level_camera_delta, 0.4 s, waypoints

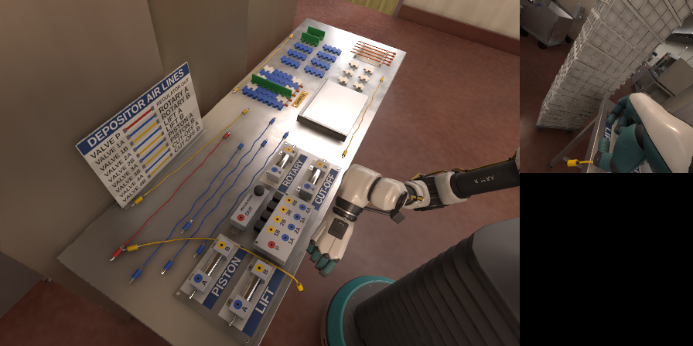R 208 697 229, -11 96 -24, -50 -26 -83, 12, tips 18 28 106, 18 66 108, 7 44 74, -10 40 66, -21 39 60. Base. Camera 1688, 6 81 58, 100 -7 0

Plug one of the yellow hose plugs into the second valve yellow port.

R496577501516485548500i500500500m500500500r500500500l500500500 B500500500
